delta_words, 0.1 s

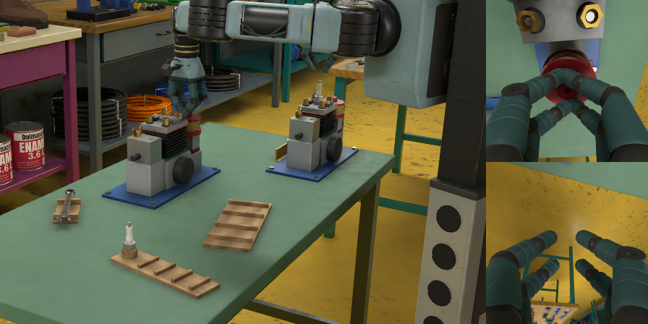R 233 429 2150, 7 96 29, -97 0 23, 19, tips 19 -18 131, 19 17 131, -19 17 131, -19 -17 131. L -120 487 1824, 1 100 0, -85 1 53, 0, tips 20 -1 128, 19 -7 131, -19 1 127, -19 7 132. Base. Camera 648, 1 32 95, 100 -3 0

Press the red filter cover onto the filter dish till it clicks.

R right 0 close 1t500500500i500499500m500500500r500500500 L down 2t499490494i500523486m500515490r500476486 B500500500
